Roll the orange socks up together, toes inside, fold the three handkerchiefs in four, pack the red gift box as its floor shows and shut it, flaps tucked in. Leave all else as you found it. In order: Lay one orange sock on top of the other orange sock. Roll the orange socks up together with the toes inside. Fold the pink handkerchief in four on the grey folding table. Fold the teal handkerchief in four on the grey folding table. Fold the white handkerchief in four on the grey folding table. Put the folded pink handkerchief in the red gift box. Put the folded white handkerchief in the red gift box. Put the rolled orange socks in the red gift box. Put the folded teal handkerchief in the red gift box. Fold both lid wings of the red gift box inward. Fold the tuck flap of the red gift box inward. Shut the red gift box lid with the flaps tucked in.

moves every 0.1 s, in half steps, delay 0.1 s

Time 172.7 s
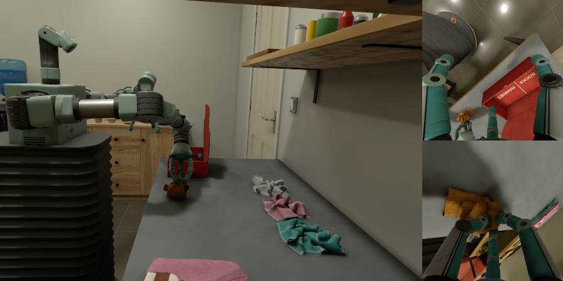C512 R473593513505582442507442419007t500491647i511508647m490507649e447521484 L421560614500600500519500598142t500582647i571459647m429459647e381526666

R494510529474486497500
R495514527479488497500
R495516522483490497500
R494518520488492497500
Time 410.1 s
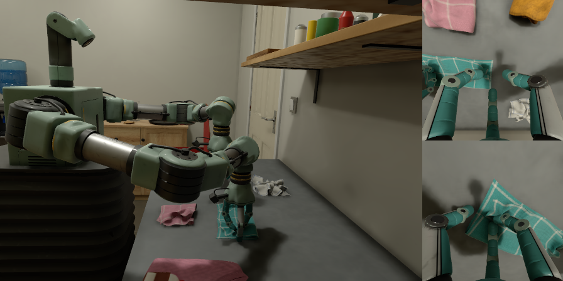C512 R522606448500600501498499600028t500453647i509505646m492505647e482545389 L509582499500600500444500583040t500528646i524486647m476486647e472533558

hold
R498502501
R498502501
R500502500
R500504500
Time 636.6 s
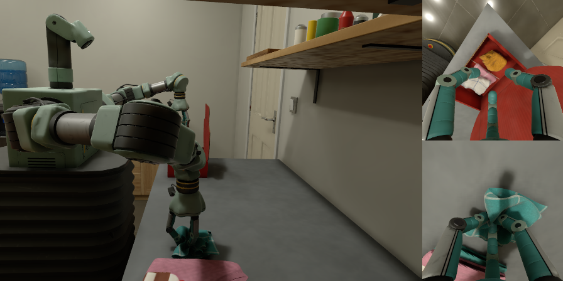C512 R486606428502600500600498508004t500483648i506503647m494503648e471520363 L463559629506600506527493596052t500534646i529483647m470483646e393521613

R499502498t500511495i488494493m513493493
Rt500517491i480489486m520489486
R499500498t500521489i476487483m524487482
hold
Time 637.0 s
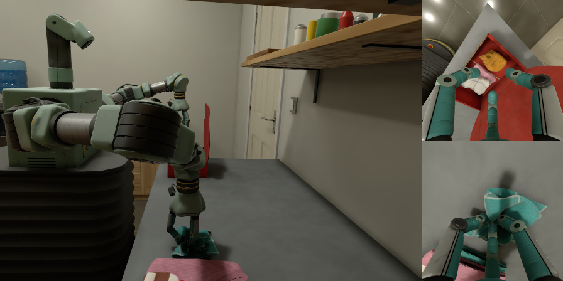C512 R486606428502600500600498508002t500485648i506502648m495502648e471520363 L463559629506600506527493596052t500534646i529483647m470483646e393521613

R499500498
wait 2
R499492498500500500500
R501484497
R503474496499500503500
R503462496
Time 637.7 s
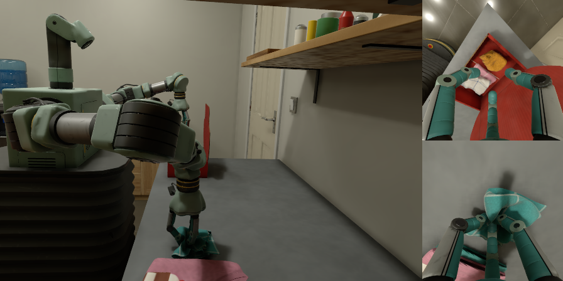C512 R486605428501600500600499508001t500486647i506502647m496502648e471520363 L463559629506600506527493596052t500534646i529483647m470483646e393521613

R503454496499502503500
R504448498500504500500
R504444500500506500500
R504442500500508500500
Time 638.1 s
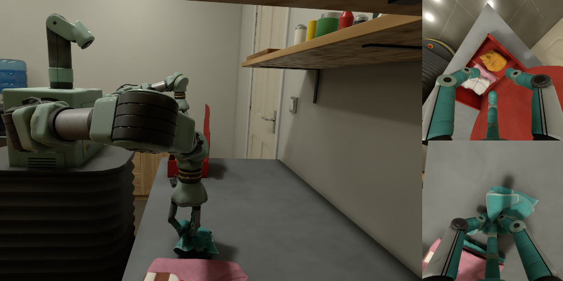C512 R486599427500600500600500507001t500486647i506502647m496502648e470516363 L463559629506600506527493596052t500534646i529483647m470483646e393521613

R505442502500510500500
R507442501500512500500
R508442503500516500500
R508442503500518500500
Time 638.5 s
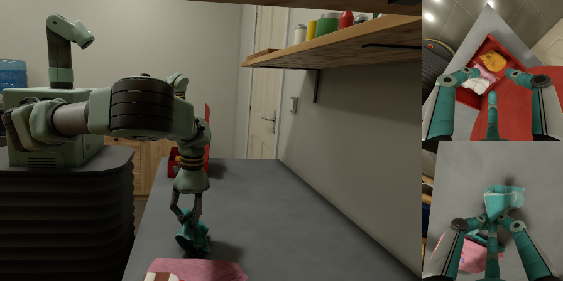C512 R488589428500600500600500501001t500486647i506502647m496502648e469511363 L463559629506600506527493596052t500534646i529483647m470483646e393521613

R509442505500524500500
R507444506500528500500
R510446506500530500500
R508452507500530500500
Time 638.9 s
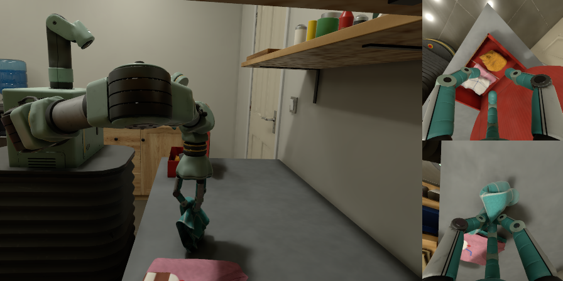C512 R489581429500600500599500488001t500486647i506502647m496502648e468506363 L463559629506600506527493596052t500534646i529483647m470483646e393521613

R507460506500526500500
R504468505500522500500
hold
R500488500500508500500
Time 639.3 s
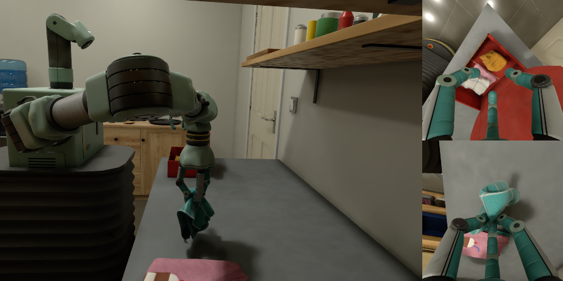C512 R490575430500600500597500475000t500486647i506502647m496502648e468503364 L463559629506600506527493596052t500534646i529483647m470483646e393521613

hold
hold
hold
hold
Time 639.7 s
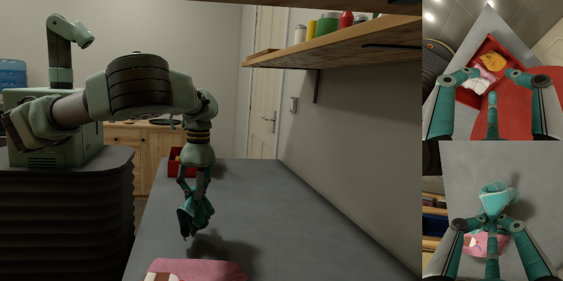C512 R491574430500600500596500473000t500486647i506502647m496502648e468502365 L463559629506600506527493596052t500534646i529483647m470483646e393521613

hold
hold
hold
hold
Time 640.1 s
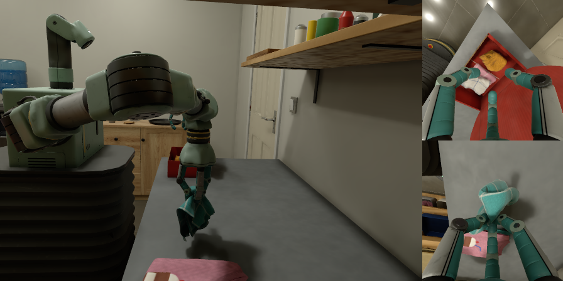C512 R491574430500600500596500473000t500486647i506502647m496502648e468502365 L463559629506600506527493596052t500534646i529483647m470483646e393521613

hold
hold
hold
hold
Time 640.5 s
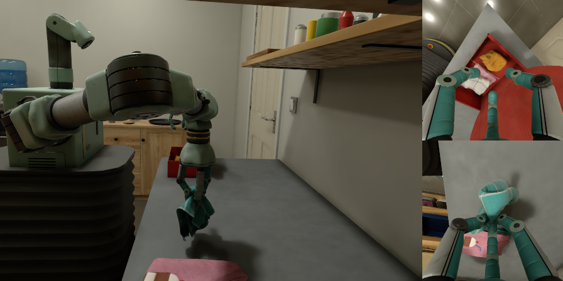C512 R491574430500600500596500473000t500486647i506502647m496502648e468502365 L463559629506600506527493596052t500534646i529483647m470483646e393521613

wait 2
R500492500502506499500
R503486501501512497500
R506476504502522495500
R509468505501530493500
R510462506503536492500
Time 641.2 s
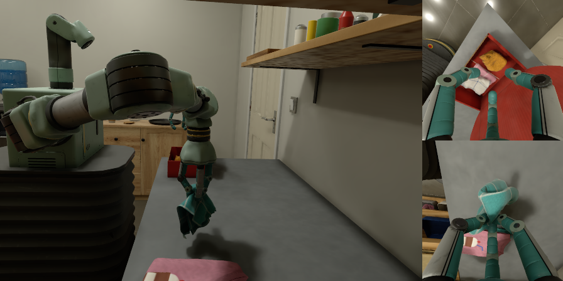C512 R491572431502600500594499466000t500486647i506502647m496502648e468502365 L463559629506600506527493596052t500534646i529483647m470483646e393521613

R511460506503542492500
R511458506505546491500
R511458506505546491500
R510460506505546491500
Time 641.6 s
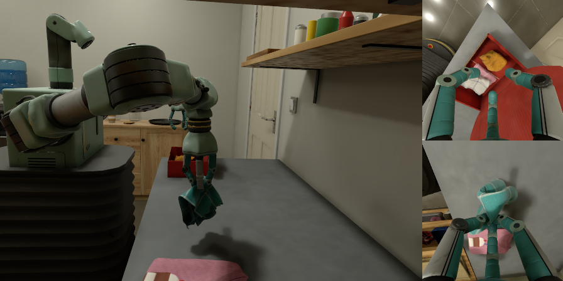C512 R494566432506600501584495446000t500486647i506502648m496502648e467499365 L463559629506600506527493596052t500534646i529483647m470483646e393521613

R510464506505546491500
R510468506506548493500
R510468506506548493500
R507470506506546493500
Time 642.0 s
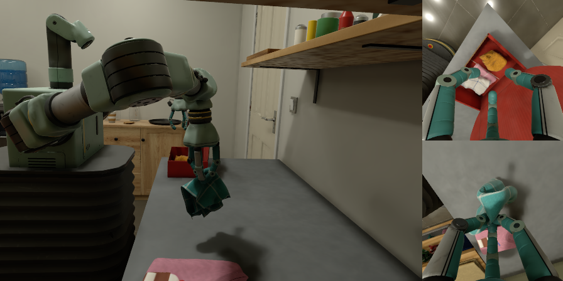C512 R496561433511599501568494427000t500486647i506502648m496502648e467497366 L463559629506600506527493596052t500534646i529483647m470483646e393521613

R507472506507546492500
R507474506507546492500
R507474506507546492500
R506476504508546494500
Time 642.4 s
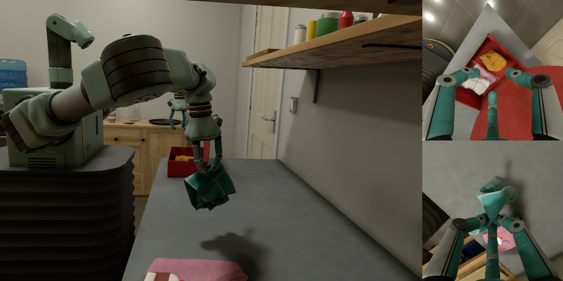C512 R497557434515599502547494412000t500486647i506502648m496502648e466496366 L463559629506600506527493596052t500534646i529483647m470483646e393521613

R504478505508546494500
R504480505508544494500
R504484503508540494500
R503486501506534495500
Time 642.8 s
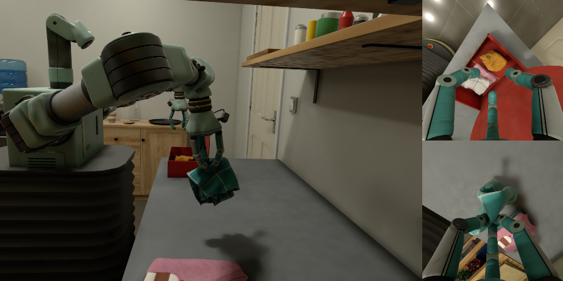C512 R498554435518598502525497403000t500486647i506502648m496502648e466495367 L463559629506600506527493596052t500534646i529483647m470483646e393521613

R500490500506526495500
hold
R499496498502508499500
hold
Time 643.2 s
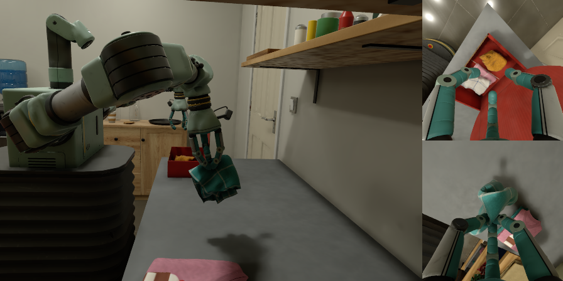C512 R499553436521598502512499401000t500486647i506502648m496502648e466495367 L463559629506600506527493596052t500534646i529483647m470483646e393521613

R499498498
hold
hold
hold
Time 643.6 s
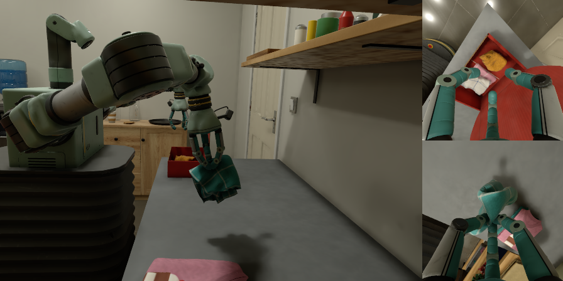C512 R499553436521598502510499401000t500486647i506502648m496502648e467495367 L463559629506600506527493596052t500534646i529483647m470483646e393521613

L498496496
B500501500
L497496495
L499496494 B500502500
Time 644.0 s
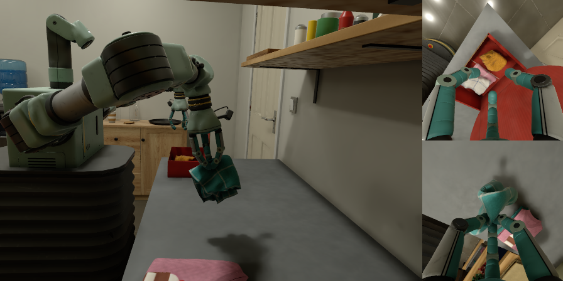C512 R499553436520598502510500401000t500486647i506502648m496502648e467495367 L463559629506600506527492596052t500534646i529483647m470483646e393521613

L498496492 B499503500
L499496489 B499503500
L499496489 B499503500
L499496487 B500504500
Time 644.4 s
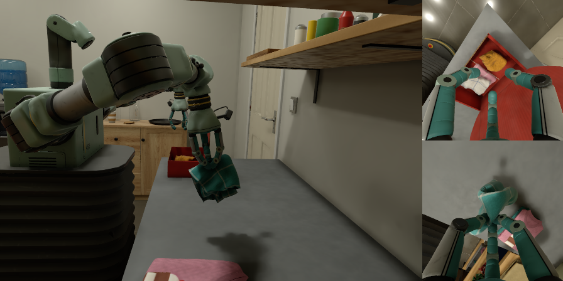C512 R499553437520598502510499401000t500486647i506502648m496502648e466495368 L463559629506600506527493596052t500534646i529483647m470483646e393521614

L500496487 B500505500
L502498486 B499505500
L501498484 B499505500
L500496480 B499506500
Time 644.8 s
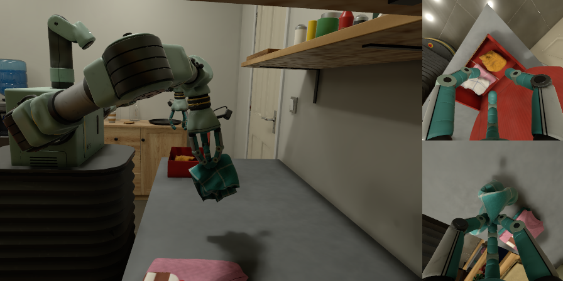C512 R499553439520598502510499401000t500486647i506502648m496502648e466495370 L463559629506600506527493596052t500534646i529483647m470483646e393521616

L501494479 B499507500
L501496479 B499507500
L503496479 B499507500
L502496477 B499508500
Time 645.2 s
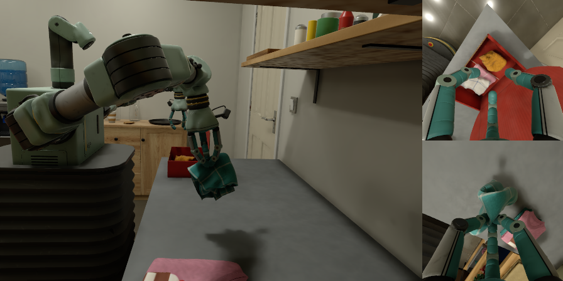C512 R498553441521598502510499401000t500486647i506502648m496502648e465495373 L463559629506600506527492596052t500534646i529483647m470483646e392521619

L503496474 B498508500
L503496474 B498509500
L502496472 B498509500
L502496472 B499510500
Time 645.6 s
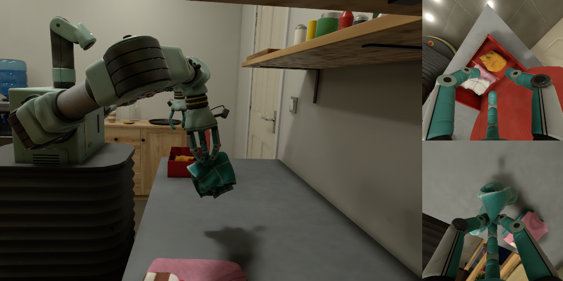C512 R497553445520598502510499401000t500486647i506502648m496502648e464495376 L463559629506600506527492596052t500534646i529483647m470483646e392521622

L504498471 B499510500
L505496469 B498511500
L505496469 B498511500
L504496467 B498511500
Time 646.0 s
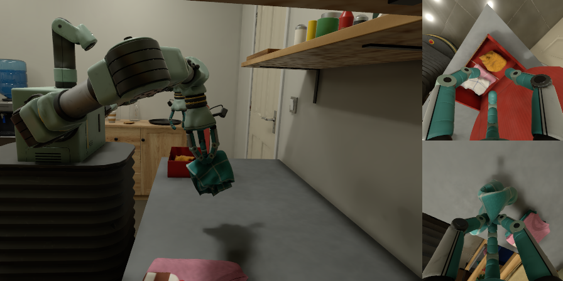C512 R496553449520598502510499401000t500486647i506502648m496502648e463495381 L463559629506600506527492596052t500534646i529483647m470483646e392520626

L504496467 B498512500
L505496464 B498512500
L505496464 B498513500
L507498463 B498513500
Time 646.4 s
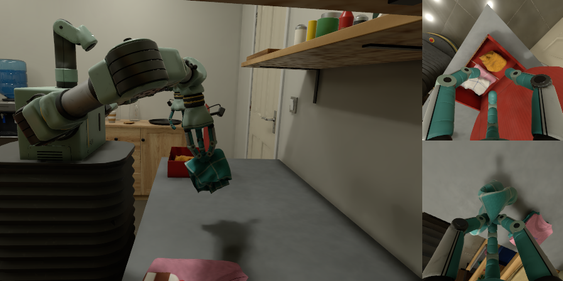C512 R495553454521598502510499401000t500486647i506502648m496502648e462495385 L463559629506600506527492596052t500534646i529483647m470483646e392520631

L506496462 B498514500
L506496462 B498514500
L507496459 B497514500
L507496459 B497514500
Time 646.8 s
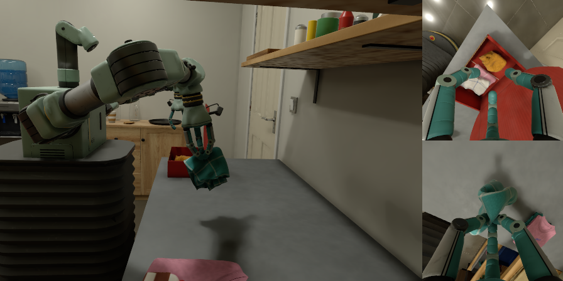C512 R493553460520598502510499401000t500486647i506502648m496502648e461495391 L463559630506600506527492596052t500534646i529483647m470483646e392519636

L506496457 B498514500
L506496457 B498515500
R499498498 L508498456 B498515500
L508498456 B497516500
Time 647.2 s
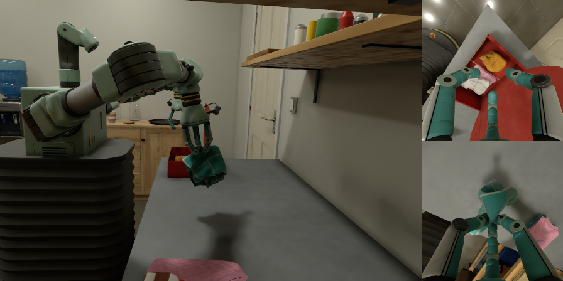C512 R492553466520598502510500401000t500486647i506502648m496502648e459495397 L463559629506600506527492596052t500534646i529483647m470483646e393517642

L508496456 B497516501
L507496455 B497516501
L507496455e525482493 B498516500
L508496452 B497517500
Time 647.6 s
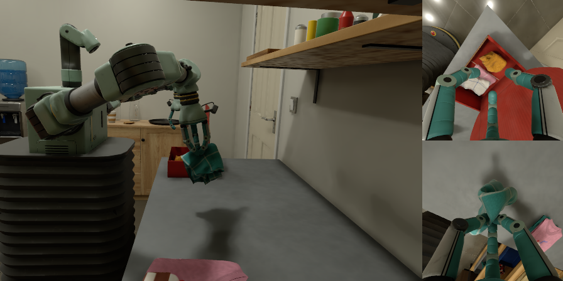C512 R490553473521598502511499401000t500486647i506502648m496502648e458494404 L462559630506600506527492596052t500534646i529483647m470483646e394516648

L510496451 B497517500
L508496452 B497517500
L508496452 B498517500
L510496451 B497517500
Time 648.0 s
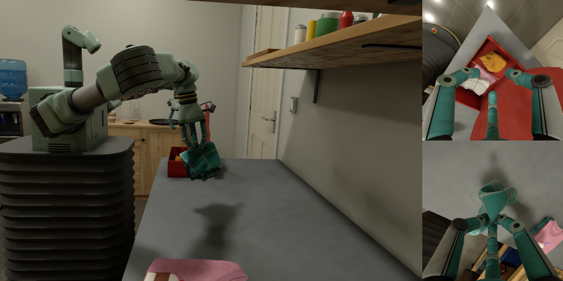C512 R489553479520598502511499401000t500486647i506502648m496502648e456495411 L462559630506600506527492596052t500534646i529483647m470483646e396514654

L510498451 B497517500
L509498449 B497517500
L507496450 B497518500
L509496449 B497518500
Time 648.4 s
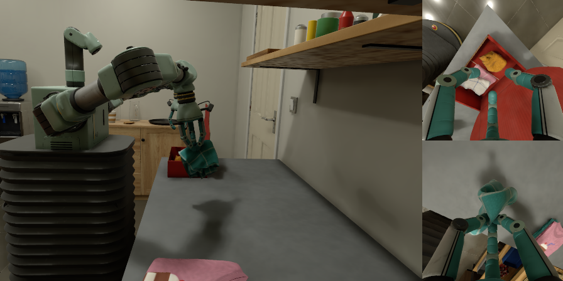C512 R487553487520598502511499401000t500486647i506502648m496502648e454495418 L462559629506600506527492596052t500534646i529483647m470483646e398512660

L509498449 B497518500
L509498449 B497518500
L511498448 B497518500
L509496449 B497518500
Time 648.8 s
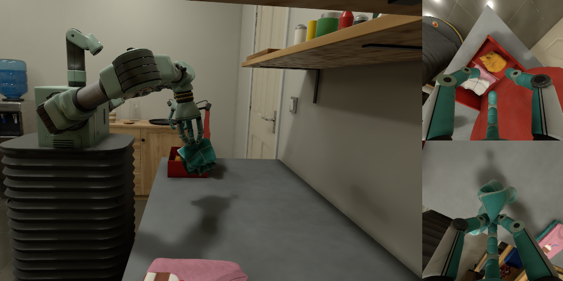C512 R485553495520598502511499401000t500486647i506502648m496502648e453495426 L462559630506600506527492596052t500534646i529483647m470483646e402510665

L509496449 B497518500
L509496449 B497518500
L509498449 B497518500
L509498449e539486479 B497518500
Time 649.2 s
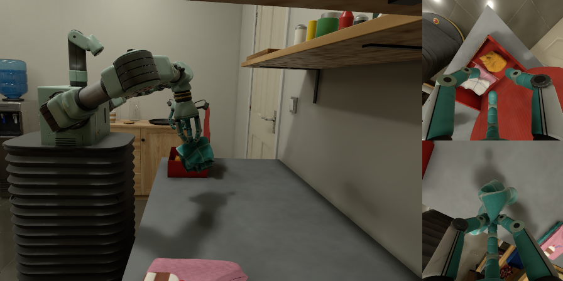C512 R483553503520598502511499401000t500486647i506502648m496502648e451495433 L462559629506600506527492596052t500534646i529483647m470483646e405509670

L508498447 B497518500
L509496449 B497518500
L509496449 B497518500
L509496449 B497518500
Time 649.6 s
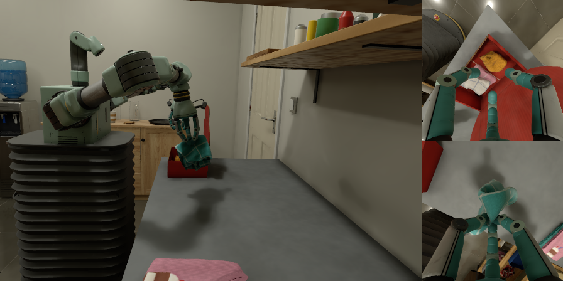C512 R481553510520598502511499401000t500486647i506502648m496502648e449495441 L462559629506600506527492596052t500534646i529483647m470483646e409507675

L509498449 B497518500
L510498451 B497518500
L510498451 B497517500
L510498451 B498517500
